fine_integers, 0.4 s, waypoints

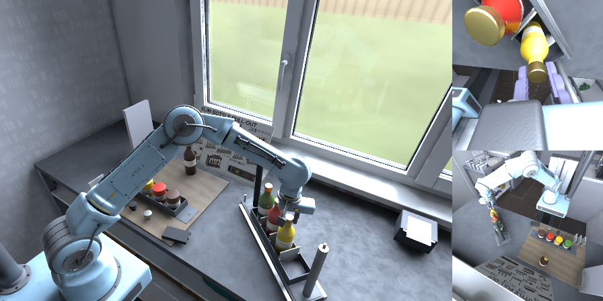R 504 -399 212, 0 0 -100, 36 -93 0, 27. Base. Camera -80 -539 886, 69 43 -58, 54 -84 1
50433,-39869,21191,30862,5768,-19,2701,0,0,0

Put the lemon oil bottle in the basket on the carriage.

50434,-39867,21191,30849,5766,-29,3915,-1,2,2
